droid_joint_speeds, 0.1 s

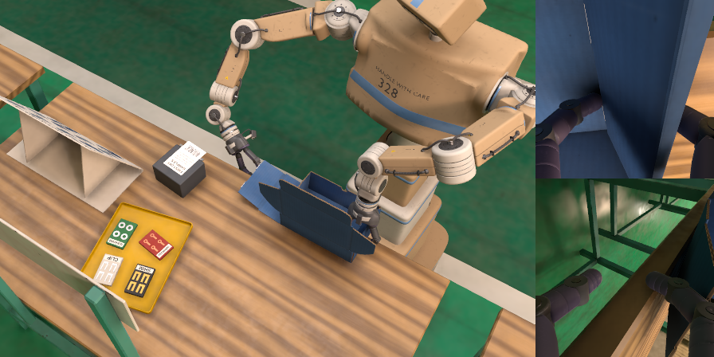R joints 64 61 -117 71 3 50 39, 388 -324 826, 22 83 -51, -5 53 85, 39, tips 0 -29 146, 0 27 147. L joints 98 -7 -120 83 -66 -3 95, 421 76 871, 24 11 -97, -9 99 9, 39, tips 0 28 146, 0 -27 146. Torso joints 529. Base. Camera 1230 369 2333, -46 -36 -81, -61 79 0

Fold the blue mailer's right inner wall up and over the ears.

[1.27, 0.44, -0.18, 1.23, -1.41, -1.21, -0.30, 0.68, 0.000, 0.000, 0.000, 0.000, 0.011, -0.002, -0.01, 0.00, 0.00, -0.01, 0.00, 0.00, 0.00, 0.66, 0.000, 0.000, 0.000, 0.000, 0.000, 0.000, 0.002, 0.000, 0.000, 0.00]
